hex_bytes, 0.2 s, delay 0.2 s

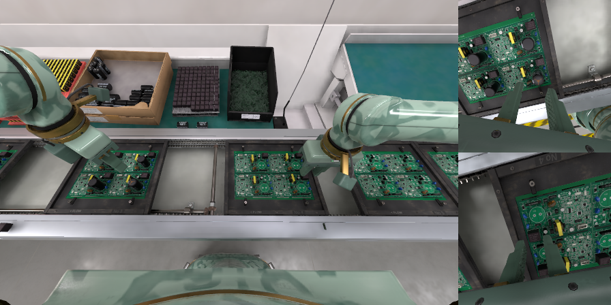R 230 394 189, 0 100 1, -100 0 1, 26. L -274 320 176, 0 100 0, 88 0 -48, 34. Base. Head 0 57. Camera 494, 0 84 54, 100 0 0

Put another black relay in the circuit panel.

7FF8008007FB8167FEC385DD6698117F7806802B20800800800800800
